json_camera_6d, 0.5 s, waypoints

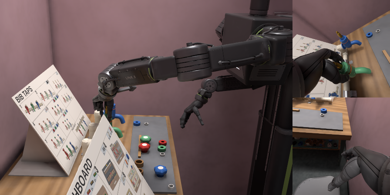R 216 128 1451, 6 97 -23, -89 16 43, 81, tips 13 -10 103, 18 89 104, 3 90 105, -11 90 102, -24 88 86. L -147 72 1137, -2 95 30, 44 28 -85, 35, tips 13 -16 104, 22 -64 106, 5 -64 104, -8 -34 47, -18 -35 43. Camera 570, 3 -94 -33
{"right": {"position": [0.216, 0.128, 1.451], "rotation": [-0.455, -0.173, -0.873, -0.888, 0.156, 0.432], "gripper": 0.081, "thumb": [0.013, -0.010, 0.103], "index": [0.018, 0.089, 0.104], "middle": [0.003, 0.090, 0.105], "ring": [-0.011, 0.090, 0.102], "little": [-0.024, 0.088, 0.086]}, "left": {"position": [-0.147, 0.072, 1.137], "rotation": [0.896, -0.115, 0.428, 0.443, 0.278, -0.852], "gripper": 0.035, "thumb": [0.013, -0.016, 0.104], "index": [0.022, -0.064, 0.106], "middle": [0.005, -0.064, 0.104], "ring": [-0.008, -0.034, 0.047], "little": [-0.018, -0.035, 0.043]}}

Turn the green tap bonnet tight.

{"right": {"position": [0.216, 0.128, 1.452], "rotation": [-0.455, -0.173, -0.873, -0.888, 0.156, 0.432], "gripper": 0.081, "thumb": [0.013, -0.010, 0.103], "index": [0.018, 0.089, 0.104], "middle": [0.003, 0.090, 0.105], "ring": [-0.011, 0.090, 0.102], "little": [-0.024, 0.088, 0.086]}, "left": {"position": [-0.145, 0.071, 1.139], "rotation": [0.243, -0.315, 0.918, 0.970, 0.094, -0.224], "gripper": 0.036, "thumb": [0.013, -0.014, 0.104], "index": [0.021, -0.063, 0.106], "middle": [0.005, -0.062, 0.104], "ring": [-0.008, -0.034, 0.051], "little": [-0.018, -0.035, 0.045]}}
